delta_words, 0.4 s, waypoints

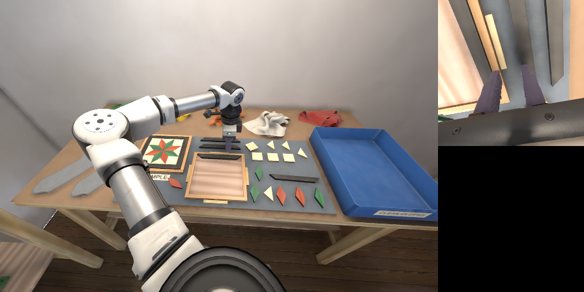R 38 488 498, -1 100 0, 6 0 100, 28. Base. Camera 547, 0 71 71, 100 0 0

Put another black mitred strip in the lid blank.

R right 1 down 6 away 25 tipaway 0 B500500500
